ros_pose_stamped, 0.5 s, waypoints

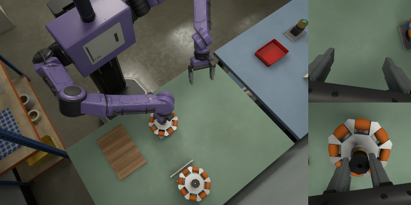R 530 7 141, 0 0 -100, -20 98 0, 37. L 509 274 189, 42 -21 -88, -46 -89 0, 94. Base. Camera 755 -202 1133, -30 21 -93, 64 76 -3
right_pose: {position: {x: 0.5299, y: 0.0070, z: 0.1408}, orientation: {x: 0.101, y: -0.995, z: 0.000, w: 0.000}}
right_gripper: {position: 0.0367}
left_pose: {position: {x: 0.5093, y: 0.2735, z: 0.1889}, orientation: {x: 0.943, y: -0.229, z: 0.236, w: 0.056}}
left_gripper: {position: 0.0938}
base: {forward: 0.0000, left: 0.0000, turn_left: 0.000}

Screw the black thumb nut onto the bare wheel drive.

right_pose: {position: {x: 0.5290, y: 0.0070, z: 0.1323}, orientation: {x: 0.101, y: -0.995, z: 0.000, w: 0.000}}
right_gripper: {position: 0.0217}
left_pose: {position: {x: 0.5091, y: 0.2734, z: 0.1890}, orientation: {x: 0.943, y: -0.229, z: 0.236, w: 0.056}}
left_gripper: {position: 0.0940}
